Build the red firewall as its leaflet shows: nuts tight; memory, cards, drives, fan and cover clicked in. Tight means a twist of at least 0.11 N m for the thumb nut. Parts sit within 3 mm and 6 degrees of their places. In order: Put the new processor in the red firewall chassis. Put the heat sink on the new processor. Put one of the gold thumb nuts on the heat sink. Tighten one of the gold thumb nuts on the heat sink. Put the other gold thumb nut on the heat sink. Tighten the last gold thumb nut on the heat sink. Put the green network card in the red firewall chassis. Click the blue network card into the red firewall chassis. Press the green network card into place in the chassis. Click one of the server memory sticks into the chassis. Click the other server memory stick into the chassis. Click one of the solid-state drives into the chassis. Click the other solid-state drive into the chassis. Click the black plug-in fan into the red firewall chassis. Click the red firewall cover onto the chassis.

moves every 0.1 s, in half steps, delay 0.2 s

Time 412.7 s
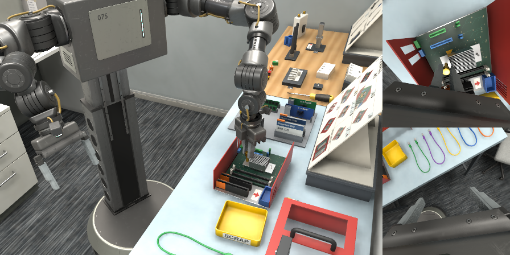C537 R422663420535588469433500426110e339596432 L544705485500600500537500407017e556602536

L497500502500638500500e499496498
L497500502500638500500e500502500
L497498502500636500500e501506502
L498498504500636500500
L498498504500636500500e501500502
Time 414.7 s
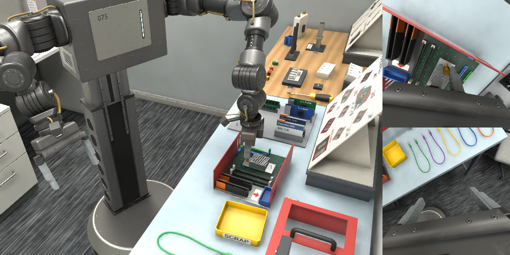C537 R422663420535588469433500426110e339597432 L544705485500600500523500597017e553596533

hold
hold
L500500500500474500500
L500500500500428500500
L500500500500388500500
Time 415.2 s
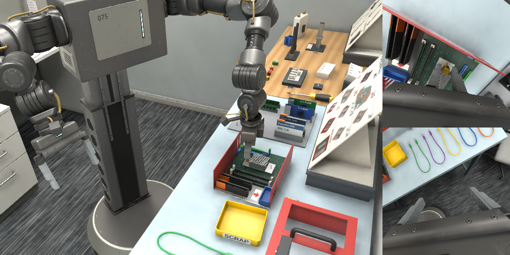C537 R422663420535588469433500426110e339597432 L544704486500600500523500597025e554596533

L500500500500370500500
L500500500500370500500
L500500500500370500500
L500500500500368500500
L498502501500366500500
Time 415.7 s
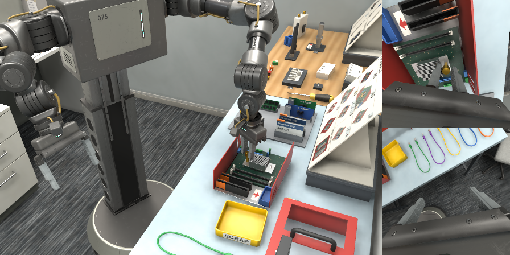C537 R422663420535588469433500426110e339597432 L544704486500600500436500577025e556602536

L500500500500368500500
L501500502500370500500
L500500500500368500500
L500500500500368500500e501522502
L500500500500396500494
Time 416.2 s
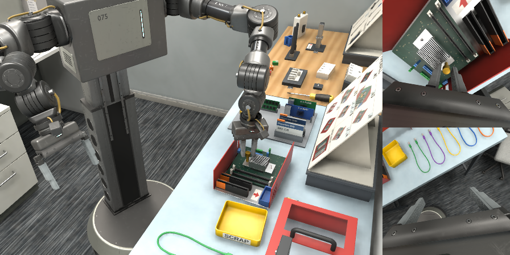C537 R422663420535588469433500426110e339597432 L544704486500600500402500478025e558609539

L500500500500442500500e500498500
L498500501500480500500
L498500501500498500494
hold
hold
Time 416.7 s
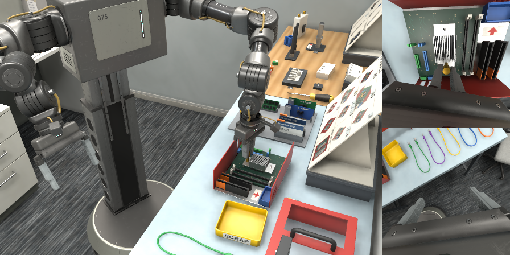C537 R422663420535588469433500426110e339597432 L544705485500600500431500427017e558612540

L500500500500526500494
L500500500500572500500
L500500500500612500500
L500500500500628500500
L500500500500632500500
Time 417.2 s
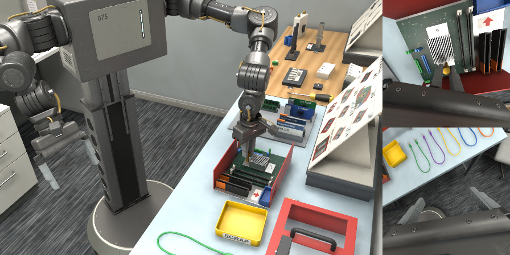C537 R422663420535588469433500426110e339597432 L544705486500600500413500450017e558611539

L498500501500634500500
L498500501500634500500
L498500501499632498500
L498500501499632498500e491464487
L498500501500632500500
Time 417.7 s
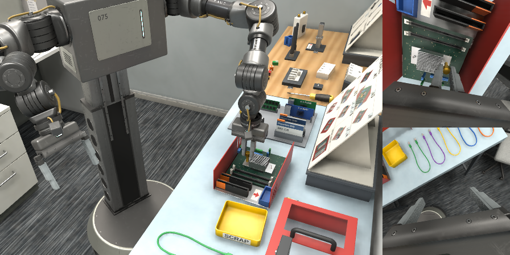C537 R422663420535588469433500426110e339597432 L544705486500600500415500553017e557605537

L498500501500634500500
L498500501502632499500
L498500501500608500500
L500500503500562500500
hold
